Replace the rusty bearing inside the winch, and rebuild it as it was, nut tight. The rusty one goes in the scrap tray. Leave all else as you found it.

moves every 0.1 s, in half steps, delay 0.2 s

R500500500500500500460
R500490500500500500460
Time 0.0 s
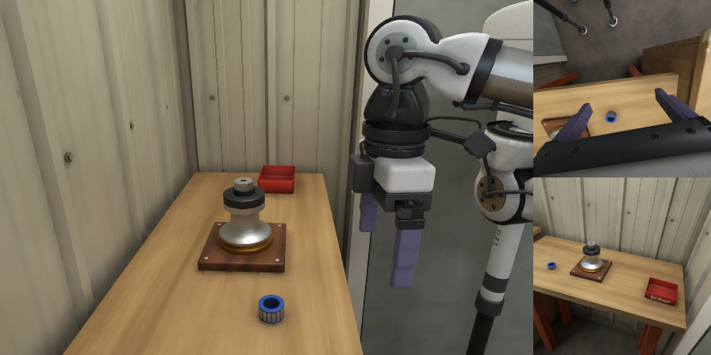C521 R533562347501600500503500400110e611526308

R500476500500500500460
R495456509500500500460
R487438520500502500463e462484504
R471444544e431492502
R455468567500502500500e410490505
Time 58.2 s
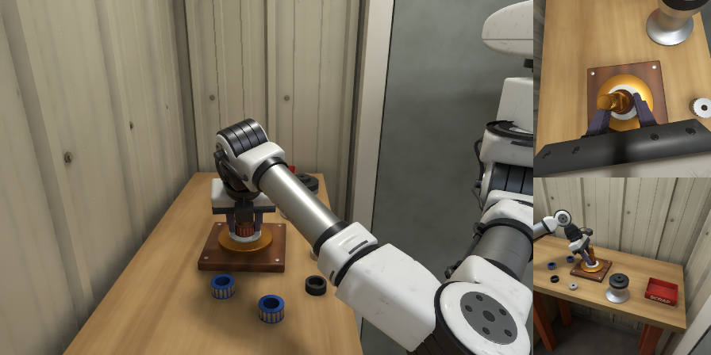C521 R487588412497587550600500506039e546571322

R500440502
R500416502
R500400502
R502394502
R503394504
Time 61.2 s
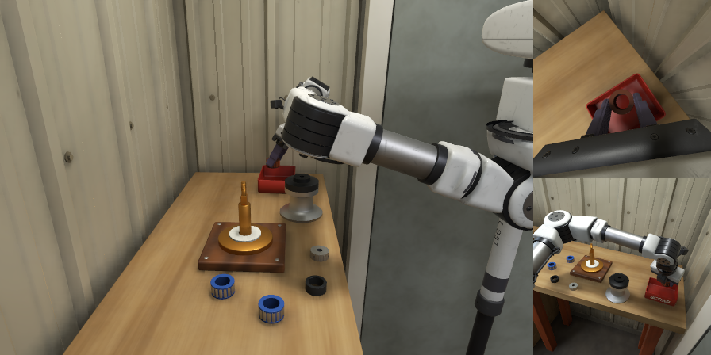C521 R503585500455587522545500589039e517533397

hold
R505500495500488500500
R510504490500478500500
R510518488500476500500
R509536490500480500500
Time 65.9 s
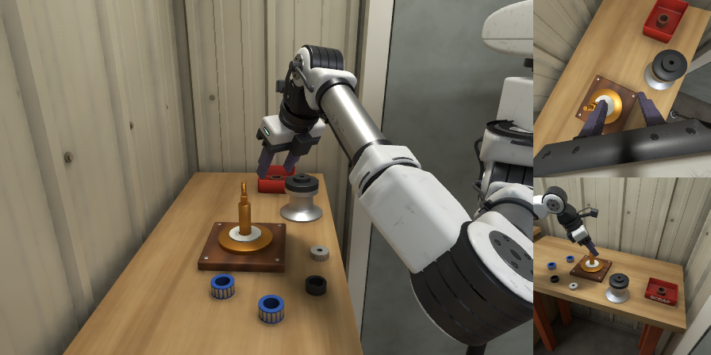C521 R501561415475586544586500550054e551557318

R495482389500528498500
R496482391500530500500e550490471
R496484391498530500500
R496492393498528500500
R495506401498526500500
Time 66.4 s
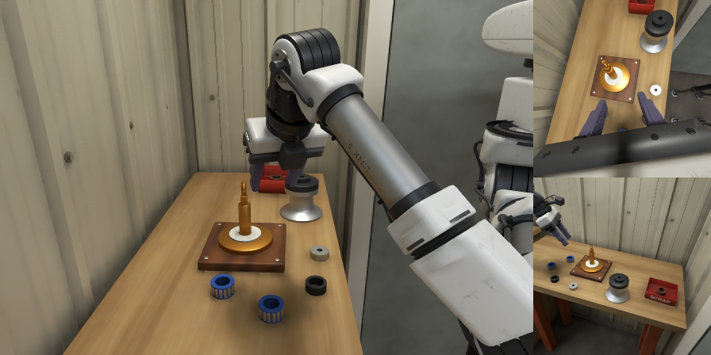C521 R500556386487586549597500525054e563561311

R495534422498520500500
R497560446498514500500
R497578470
R498584488500502498500e578444468
R500586498
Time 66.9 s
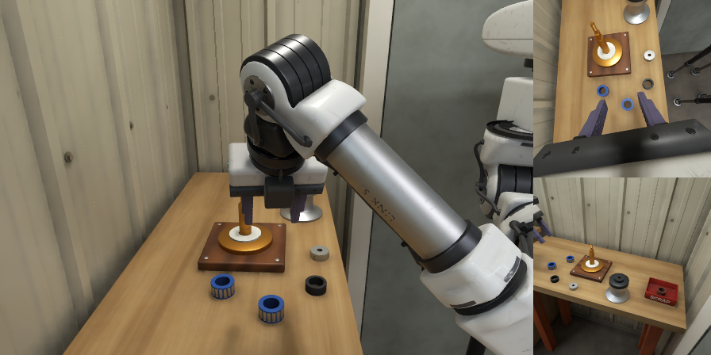C521 R499564365496586550600500506054e568570309

R503582493498498500500
R496578501
R498564498
R502540500
R500522500
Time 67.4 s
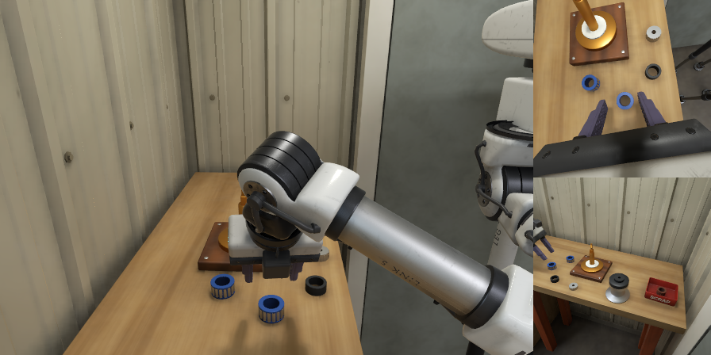C521 R499586364497587550600500506054e579569305

hold
R500502500
hold
hold
R500510502
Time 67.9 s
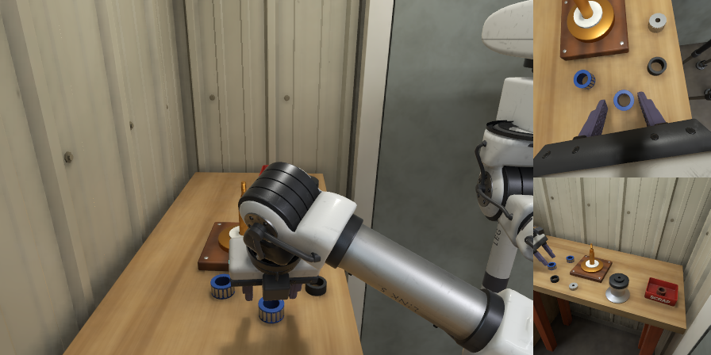C521 R499590364497587550600500506054e580571305

R503520504
R502528502
R500530500
R500524500
R500514500
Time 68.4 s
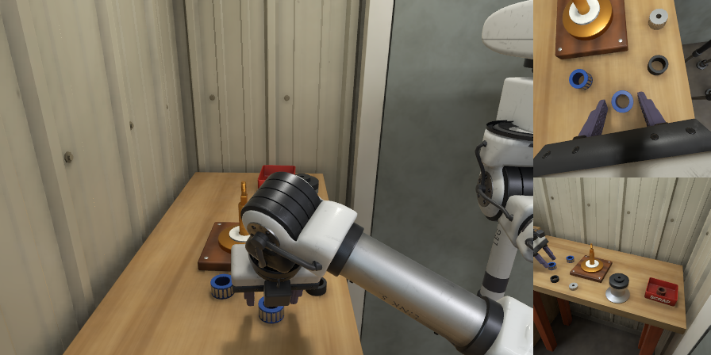C521 R499594365497587550600500506054e581573305

hold
R500502500
hold
hold
R500500500500500500460
R500500500500500500460
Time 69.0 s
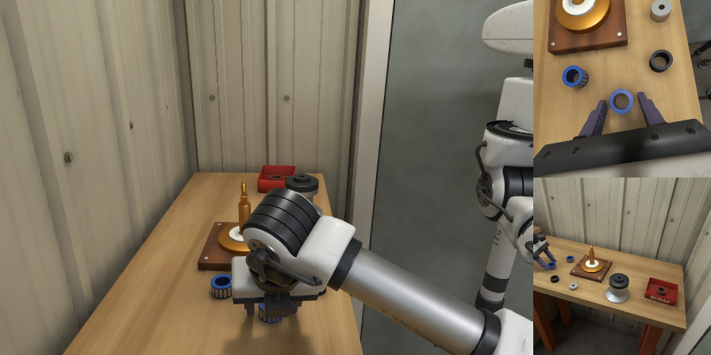C521 R499597365497587550600500506054e581575305

R500500500500500500460
hold
R500500500500500500460
hold
R500496502
R500484502
R499468506
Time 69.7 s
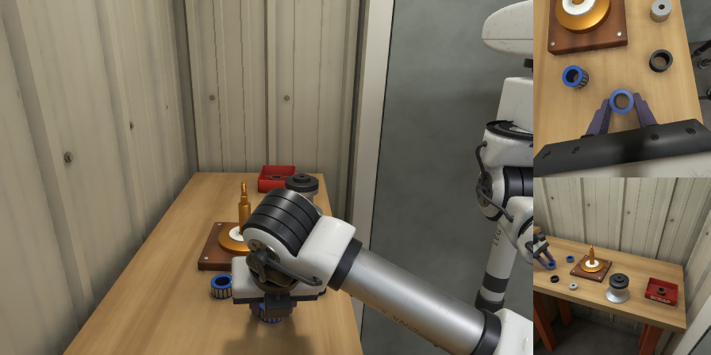C521 R499597365497587550600500506039e581575305

R494448525
R488432547
R483424566
R480422574
R479422579
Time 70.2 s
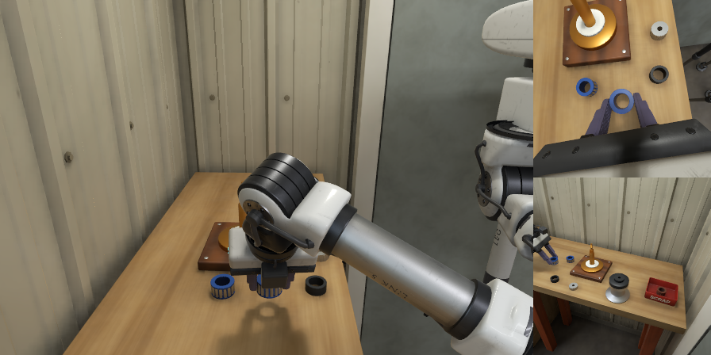C521 R498585372497587549600500506039e573566306

R479422579
R479422579
R479422579
R479424579
R481430576
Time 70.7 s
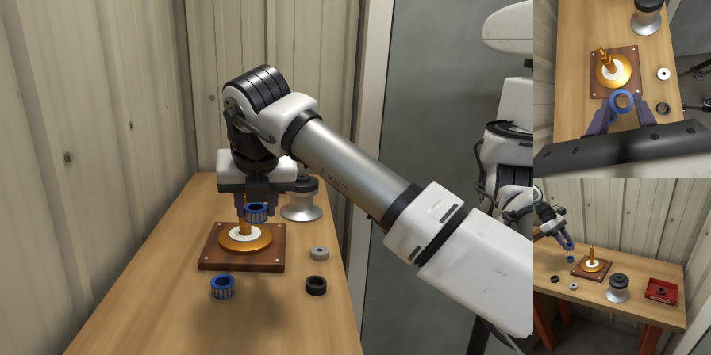C521 R492564393497587549600500506039e557550315

R482454570502500500500
R483488558
R488532539
R493568519
R497582507
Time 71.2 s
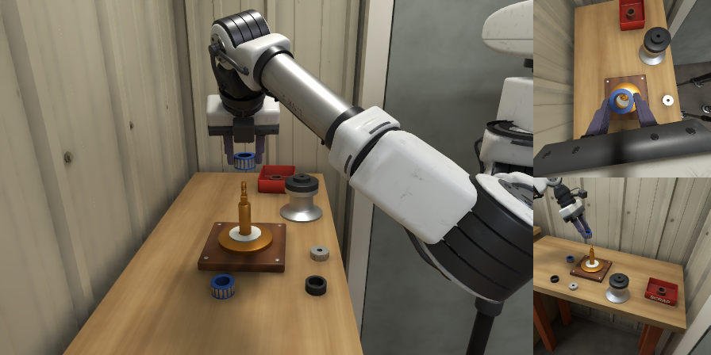C521 R487553411497587550600500506039e546542324

R498578500
R500560498
R502546498
R500548500
R500558500
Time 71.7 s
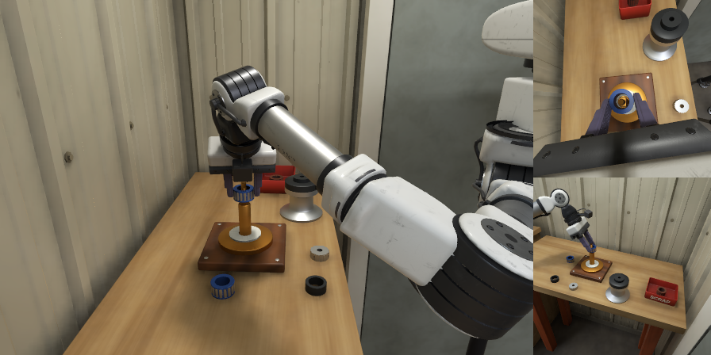C521 R487572412497587550600500506039e547553321

R498564500
R500560500
R498542500
R500522500
R500508500
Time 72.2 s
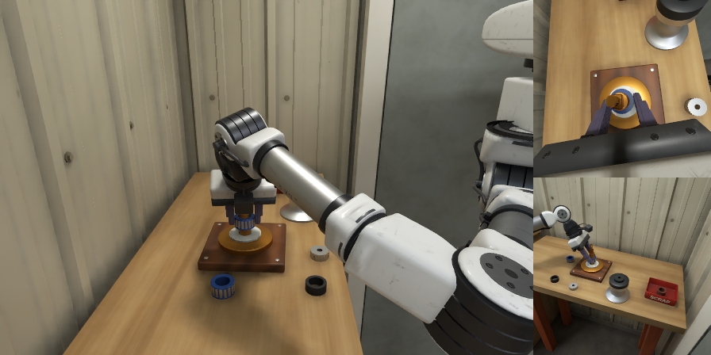C521 R487587412497586550600500506039e549561319

hold
hold
R498504500498500500513
R498502500
hold
R500496502
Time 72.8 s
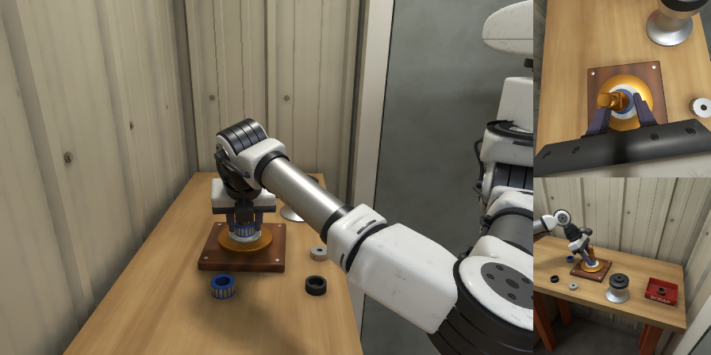C521 R487588412497586550600500506039e549561319

R502482500
R500466500
R500440500
R502416502
R504402499
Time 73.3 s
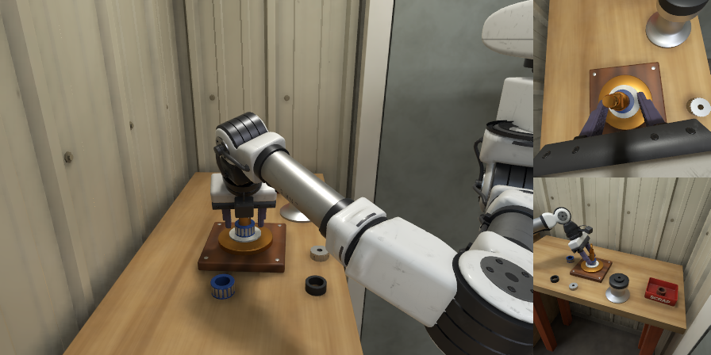C521 R487585412497587550600500506052e548559320

R509404492
R521432480
R533468466
R546508451
R557540442
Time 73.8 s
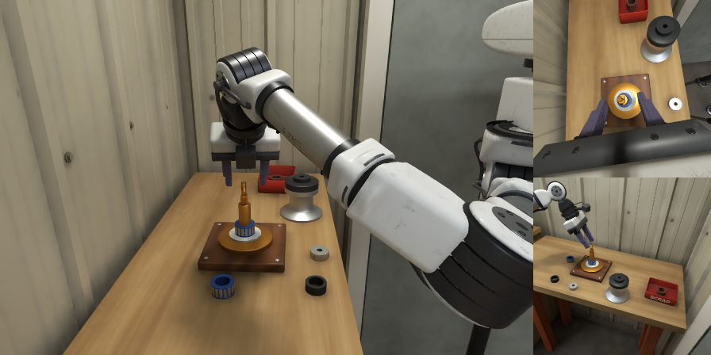C521 R489562410497587550600500506052e548547321

R560556437
R562560437
R562562437e585550461
R560562437
R559560439
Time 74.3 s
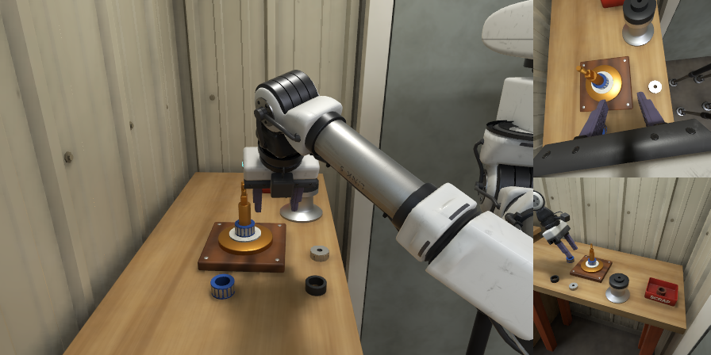C521 R504571395496586550600501506052e566558309

R552556447500500498500
R534552464
R517546481
R507534493
R502518498
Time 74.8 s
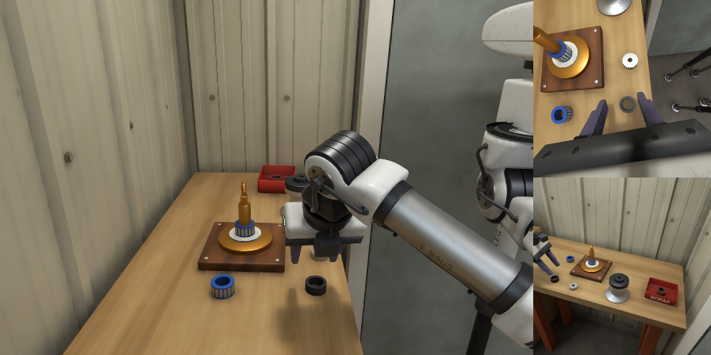C521 R518588380497586550600500506052e589573303

hold
R498502500
hold
R500500500
hold
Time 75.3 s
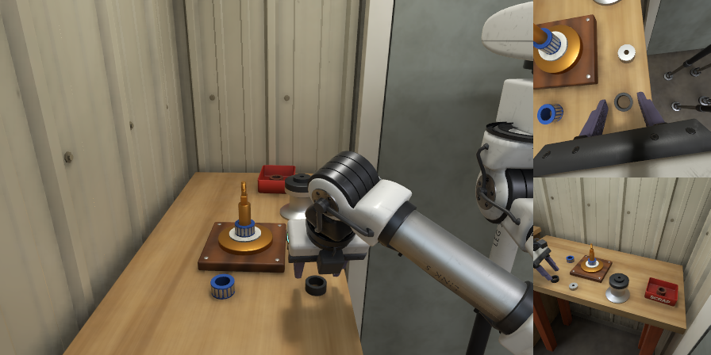C521 R518592380497586550600500506052e589574303

R500508500
R500518500
R500524498
R500524498
R500518500
R500512500
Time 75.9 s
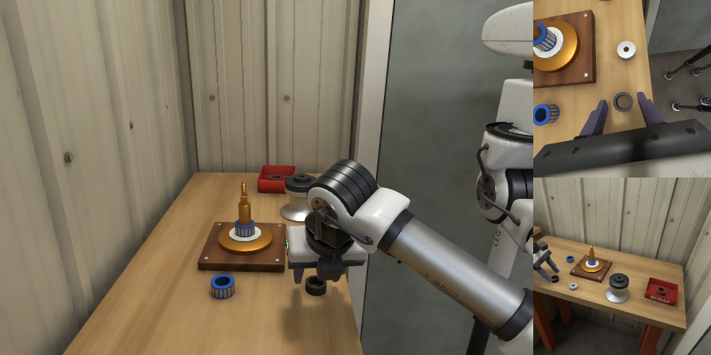C521 R518595380497586550600500506052e590577303

hold
hold
hold
R500500500500500500460
R500500500500500500460
R500500500500500500460
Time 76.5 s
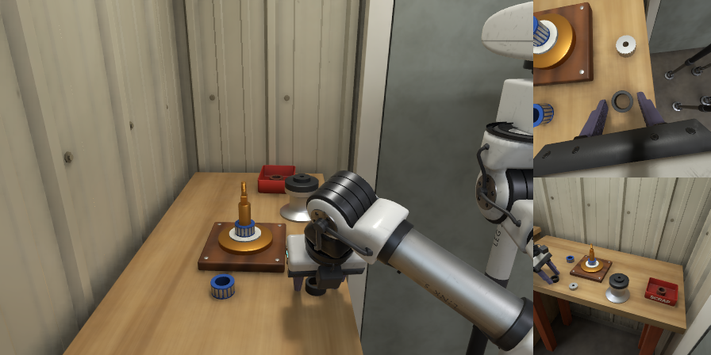C521 R518597380497586550600500506052e591578303

R500500500500500500460
R500500500500500500490
R500500500500500500490
R500492502500500500490
R500476502
R490456512
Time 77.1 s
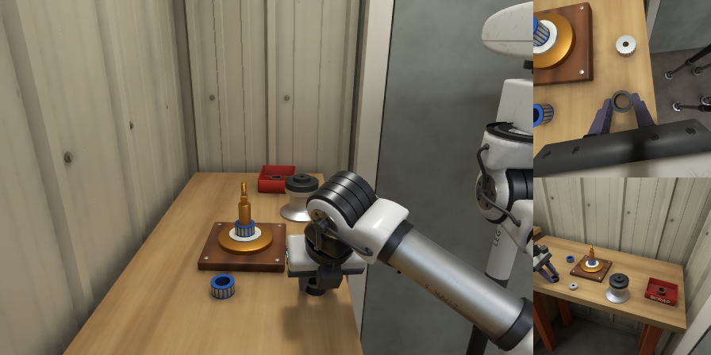C521 R518597380497586550600500506035e591578303

R474436527
R459424544
R450420553
R447418558
R447418558
